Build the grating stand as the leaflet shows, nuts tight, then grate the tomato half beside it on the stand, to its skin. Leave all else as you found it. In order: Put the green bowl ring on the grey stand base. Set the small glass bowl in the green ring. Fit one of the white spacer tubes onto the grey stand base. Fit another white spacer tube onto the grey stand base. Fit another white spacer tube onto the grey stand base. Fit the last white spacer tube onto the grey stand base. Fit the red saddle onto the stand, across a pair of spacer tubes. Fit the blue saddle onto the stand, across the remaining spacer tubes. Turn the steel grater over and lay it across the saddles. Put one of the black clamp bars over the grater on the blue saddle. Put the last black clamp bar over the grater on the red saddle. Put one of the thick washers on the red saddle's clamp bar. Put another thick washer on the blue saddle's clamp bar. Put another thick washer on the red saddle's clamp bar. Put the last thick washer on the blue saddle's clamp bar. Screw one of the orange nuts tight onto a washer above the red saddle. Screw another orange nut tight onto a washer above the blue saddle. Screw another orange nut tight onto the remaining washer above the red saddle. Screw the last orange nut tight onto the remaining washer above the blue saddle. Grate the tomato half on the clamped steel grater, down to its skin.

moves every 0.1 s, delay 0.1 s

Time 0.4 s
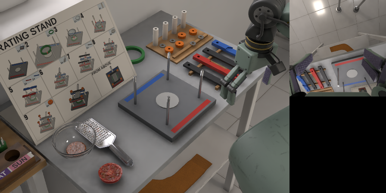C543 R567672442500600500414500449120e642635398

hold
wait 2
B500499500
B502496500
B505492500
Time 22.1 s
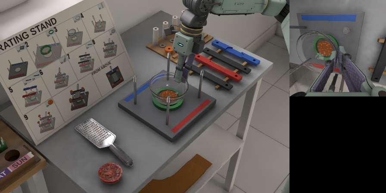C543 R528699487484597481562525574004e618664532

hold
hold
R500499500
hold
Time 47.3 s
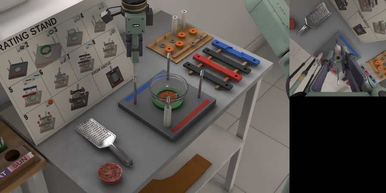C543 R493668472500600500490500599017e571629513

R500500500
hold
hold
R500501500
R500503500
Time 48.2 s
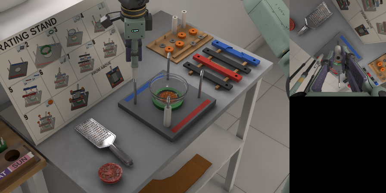C543 R493670472500600500489500599017e571630514

R500505501
R500505500
R500505500
R500506500
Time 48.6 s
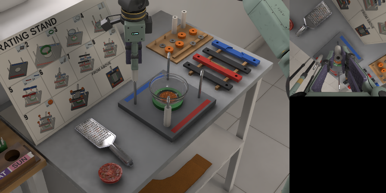C543 R493672472500600500490500599017e571631514

R500506500
R500506500
R500504500
hold
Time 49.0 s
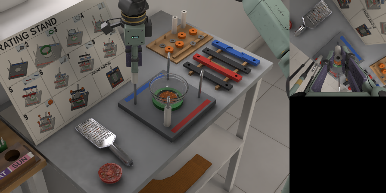C543 R493675472500600500489500599017e571632515

hold
hold
R500507500
R500515500
R500524500
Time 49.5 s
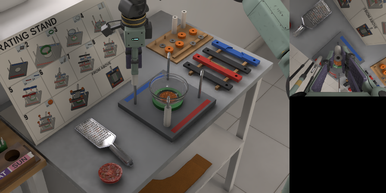C543 R493678472500600500490500599017e571633515

R500529500
R501533499
R501532500
R500525500
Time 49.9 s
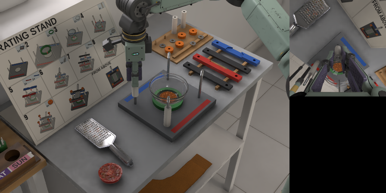C543 R493691472499600500489500599017e571638518

R500518500
R500512500
R500508500
R500504500
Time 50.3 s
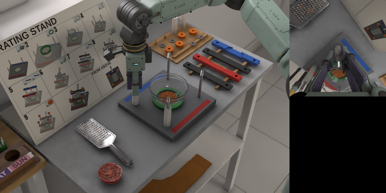C543 R493697472500600500490500599017e571641519

hold
hold
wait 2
R500500500500500499516
hold
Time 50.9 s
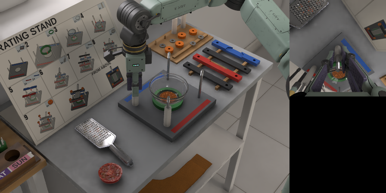C543 R493697472500600500490500599019e571641519

hold
hold
hold
hold
R500497500
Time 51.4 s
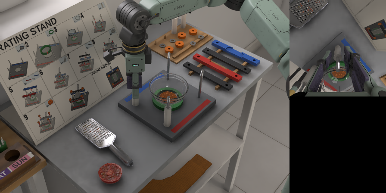C543 R493697472500600500490500599034e571641518

R500490500
R500480500
R500469500
R502462505
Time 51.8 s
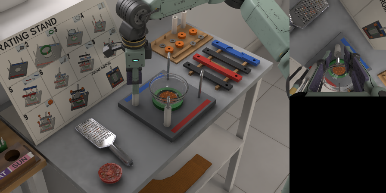C543 R493689472500600500490500599033e571637517

R505459516
R510467530
R515482542
R518495550
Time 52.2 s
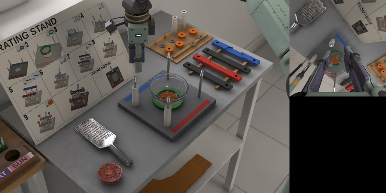C543 R497676483500600500490500599034e578633519

R518500551
R518500551e528510513
R519500551
R518501550
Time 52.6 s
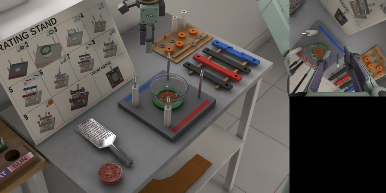C543 R504675502500600499489501599034e588635523

R518501550
R518502551
R517503550
R518505550
